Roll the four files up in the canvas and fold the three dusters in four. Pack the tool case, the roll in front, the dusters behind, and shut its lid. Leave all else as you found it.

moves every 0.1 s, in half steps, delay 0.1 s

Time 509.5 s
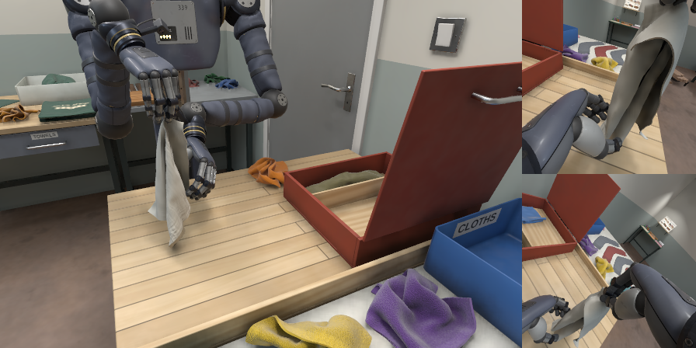C527 R453547408512599490578484439000t513550620i522548624m504556627r488547622l472549610e400569459 L454594414460567438416500554040t515481624i521426625m504426625r488425622l473423609e509570514

hold
hold
hold
hold
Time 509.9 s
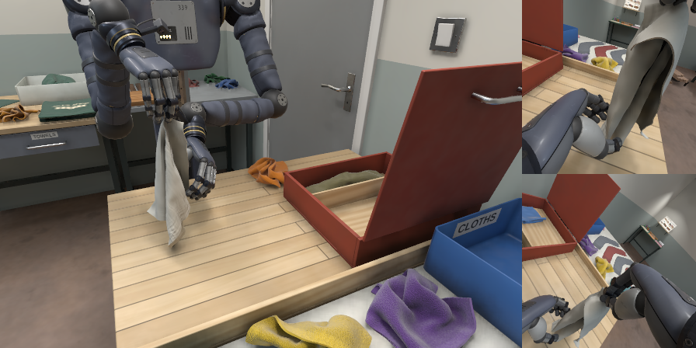C527 R453547408512599490578484439000t513550620i522548624m504556627r488547622l472549610e400569459 L454594414460567438416500554040t515481624i521426625m504426625r488425622l473423609e509570514

hold
Lt500494500i500505500m500504500r500505500l500504500
L501500498
L504500497t500494500m500504500r500505500l500504500
L504500497t500495500i500505500m500504500r500505500l500505500
L504500497t500495500m500504500r500505500
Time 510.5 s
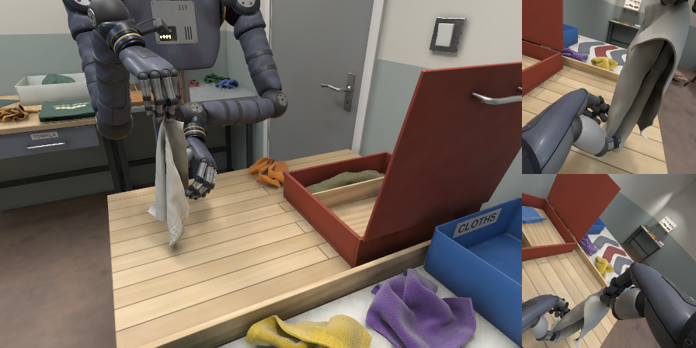C527 R453547408512599490578484439000t513550620i522548624m504556627r488547622l472549610e400569459 L454594414460567438416500554028t515474625i521431625m504430625r488431622l473428609e510570514

Lt500496500i500505500m500504500r500505500l500505500
L503500499t500495500i500505500m500504500r500505500l500505500
L504500497t500496500i500505500m500504500r500505500l500505500
L504500497t500496500i500505500m500504500r500505500l500505500
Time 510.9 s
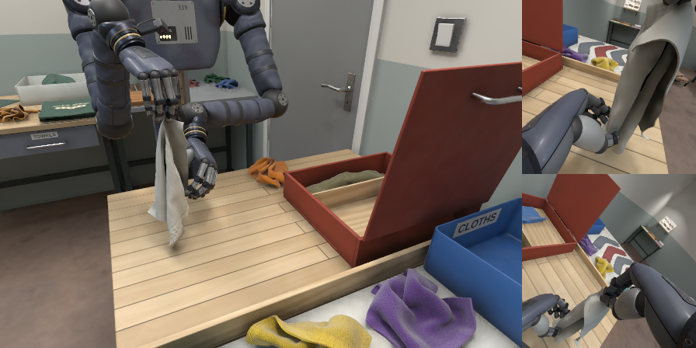C527 R453547408512599490578484439000t513550620i522548624m504556627r488547622l472549610e400569459 L455594413460567438416500554017t515469625i521437625m504436625r488437622l473434609e510570514

L503500499t500495500i500505500m500504500r500505500l500506500
L503500499t500495500i500505500m500504500r500505500l500506500
Lt500495500i500505500m500504500r500505500l500506500
Lt500495500i500505500m500504500r500505500l500506500
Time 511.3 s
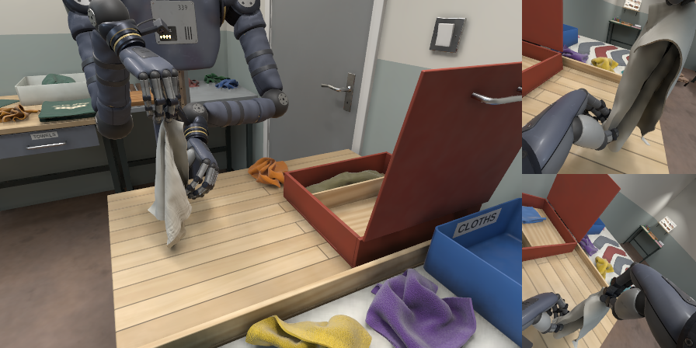C527 R453547408512599490578484439000t513550620i522548624m504556627r488547622l472549610e400569459 L456594413460567438416500554006t515463625i521443626m504440625r488443622l473441610e510570514

Lt500495500i500505500m500504500r500505500l500506500
Lt500495500i500506500m500505500r500506500l500506500
Lt500494499i500506499m500505500r500506500l500506500
Lt500494499i500507498m500505500r500505500
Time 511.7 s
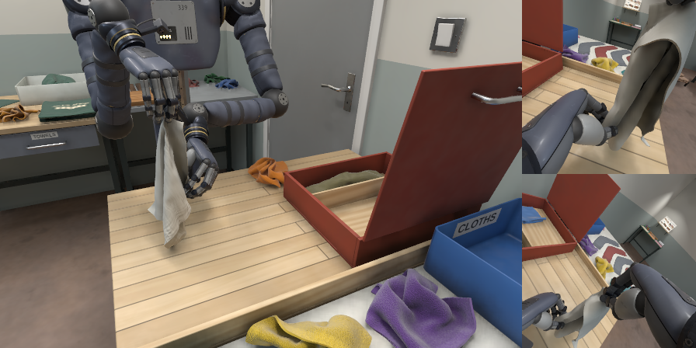C527 R453547408512599490578484439000t513550620i522548624m504556627r488547622l472549610e400569459 L456594413460567438416500554000t515460625i521447626m504446625r488450622l472448610e510570514

Lt500493499m500505500
Lt500498499i499503499m500505500
Lm500505500
Lt501483494i498510497m500504498
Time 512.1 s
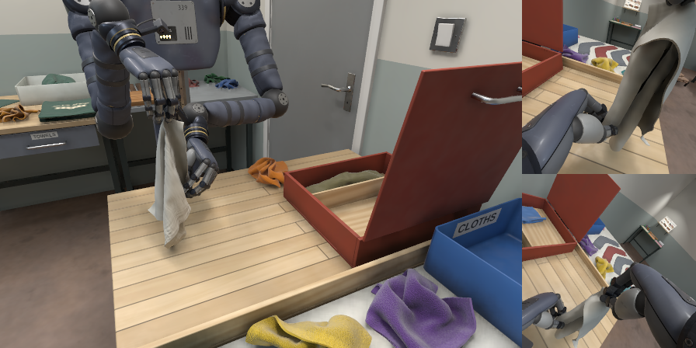C527 R453547408512599490578484439000t513550620i522548624m504556627r488547622l472549610e400569459 L456594413460567438416500554000t515461625i521449626m504451626r488453622l473451610e510570514

Lt503469487i498517493m501506496
Lt505459479i498522490m501508494
hold
Lt505461479m501510494
